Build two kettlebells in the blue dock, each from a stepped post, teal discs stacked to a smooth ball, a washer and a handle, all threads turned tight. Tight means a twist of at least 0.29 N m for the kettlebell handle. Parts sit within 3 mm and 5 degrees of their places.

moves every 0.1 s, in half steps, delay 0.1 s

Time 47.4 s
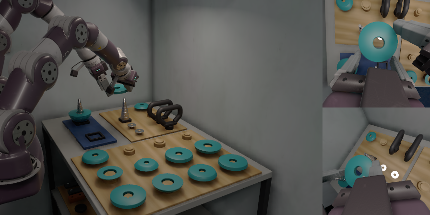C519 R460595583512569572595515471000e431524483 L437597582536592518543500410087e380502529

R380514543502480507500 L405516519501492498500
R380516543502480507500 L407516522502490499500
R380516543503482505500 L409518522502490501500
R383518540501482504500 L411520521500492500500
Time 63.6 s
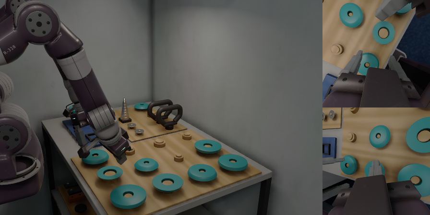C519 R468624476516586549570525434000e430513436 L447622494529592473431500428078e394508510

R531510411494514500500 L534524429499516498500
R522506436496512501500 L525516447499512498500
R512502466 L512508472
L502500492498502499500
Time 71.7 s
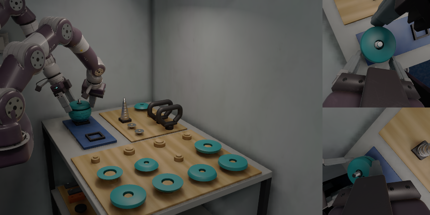C519 R420620601479587544597523501000e411527525 L399621598540592501501501400082e356507570

R504504495 L484500498498500499508
R510504494 L478500498
R514500496 L478494498
R511484497 L487476496
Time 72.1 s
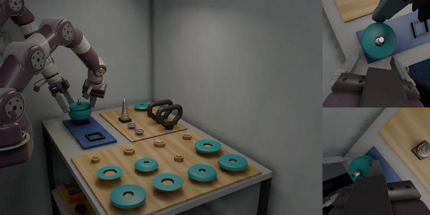C519 R421620601478587543597524501000e413529525 L395621598540591501501500400090e354507570

R508466494 L498456499500498500500
R512456480501502498500 L518436509501498498500
R520454466 L540424522499498496500
R534462452499504496500 L561434534499494496500
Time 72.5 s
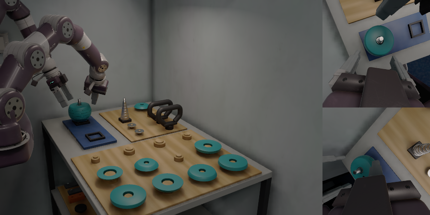C519 R423615600479587544597524500000e413525522 L396613599541591501502500400090e352502567

R544472440498504493529 L577452545501492496504
R549478431498504491500 L587470552502492494500
R550482427496506493540 L591484555502492492500
R550486427496506493519 L589496552502492492500
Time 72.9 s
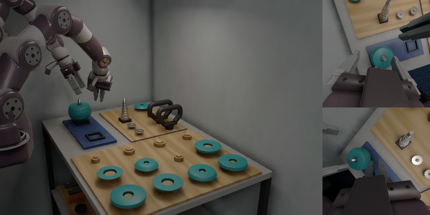C519 R433608586484588544598519497040e415515511 L414602610543590503507500400094e359501571

R550488427498504491526 L589502552502492492500
R548492426498504491500 L591508555502492492500
R548492426496506493517 L591514555502492492500
R550492427496506493500 L589520552502492492500
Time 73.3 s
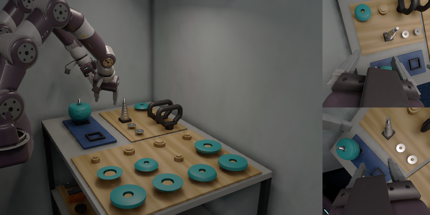C519 R442606573490589544599514494066e416511504 L430604620546588506512500401094e368507578

R549494429496506493511 L587524552502492492500
R547494428496506493500 L585528551502492492500
R547494430496504493500 L583532551502492492500
R546494432498504493500 L583536551502492492500
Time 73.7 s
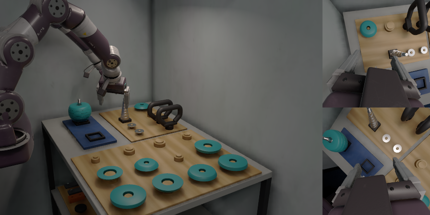C519 R453604558497591542599509489094e417507495 L449609632549587509518500402094e381519587

R546494432498506491500 L582540548502492492500
R544494433496506491500 L580542548502492492500
R541492437496504493500 L576542546504492493500
R533494449497504495500 L561536536504494493500
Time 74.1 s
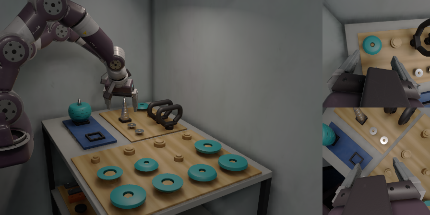C519 R462603544503591541599503485094e418505488 L467618643551585512523499403094e392537594

R523498463 L543526525502496492500
R512498479499502498500 L523512513
hold
hold
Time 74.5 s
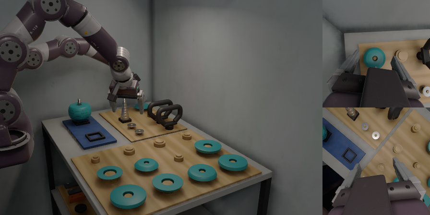C519 R468602536506591540599500484094e419505484 L477625649553583514526500404094e397552597

L499498498
hold
hold
hold
hold
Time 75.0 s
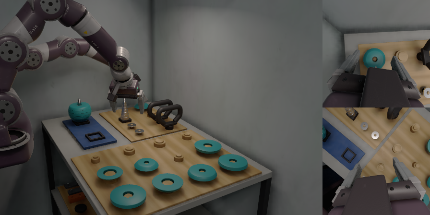C519 R468602536507591540599500483094e419505485 L477625649554583515527500404094e397552597

R499500496 L499496496
hold
hold
hold
L498512499
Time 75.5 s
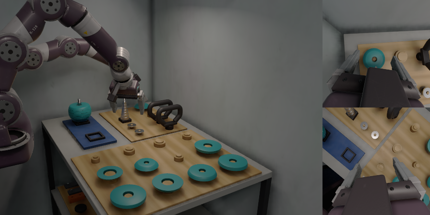C519 R468603536507591540599500483094e419505484 L477625648554583515527500404094e397552597

L498526499
L499536498
L499538498
L499532498
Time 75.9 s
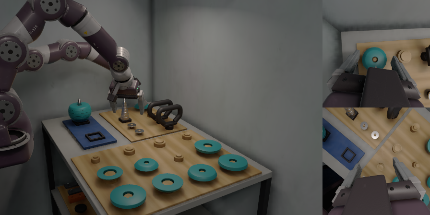C519 R468603536507591540599500483094e419505484 L477632648554583515526500404094e398557598

L497526497
L497514497
hold
L498498499
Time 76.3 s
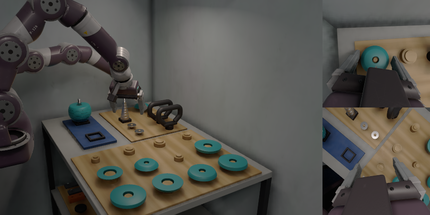C519 R468603536507591540599500483094e419505484 L477636648554583515526500404094e398559598

L498498499500498500476
hold
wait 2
L499494498
L497482497
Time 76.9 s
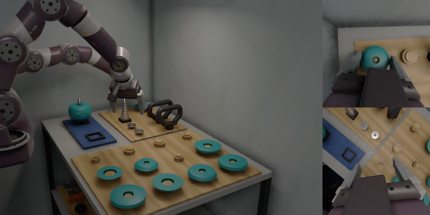C519 R468603536507591540599500483094e419505484 L477636649554583515527500404082e398559598

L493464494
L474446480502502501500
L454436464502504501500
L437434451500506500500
